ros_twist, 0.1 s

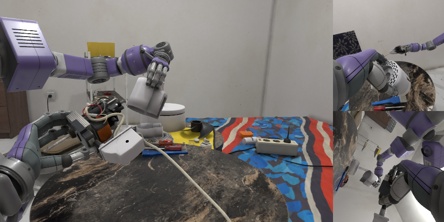R 558 124 216, 11 99 6, -95 9 29, 76, tips 16 4 124, 21 95 126, 4 95 126, -12 95 122. L 409 476 270, 2 -56 -83, -75 54 -38, 79, tips 14 0 124, 21 -94 125, 4 -95 126, -12 -91 121. Camera 960 -124 375, -60 77 -23, 79 62 2

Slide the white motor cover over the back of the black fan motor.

right_twist: {linear: {x: -0.004, y: -0.059, z: 0.027}, angular: {x: 0.20, y: 0.01, z: 0.19}}
right_gripper: {position: 0.061}
right_thumb: {thumb_x: 0.000, thumb_y: 0.000, thumb_z: 0.000}
right_index: {index_x: 0.000, index_y: 0.000, index_z: 0.000}
right_middle: {middle_x: 0.000, middle_y: 0.000, middle_z: 0.000}
right_ring: {ring_x: 0.000, ring_y: 0.000, ring_z: 0.000}
left_twist: {linear: {x: 0.001, y: -0.004, z: 0.001}, angular: {x: -0.05, y: 0.01, z: 0.03}}
left_gripper: {position: 0.065}
left_thumb: {thumb_x: 0.000, thumb_y: 0.000, thumb_z: 0.000}
left_index: {index_x: 0.000, index_y: 0.000, index_z: 0.000}
left_middle: {middle_x: 0.000, middle_y: 0.000, middle_z: 0.000}
left_ring: {ring_x: 0.000, ring_y: 0.000, ring_z: 0.000}
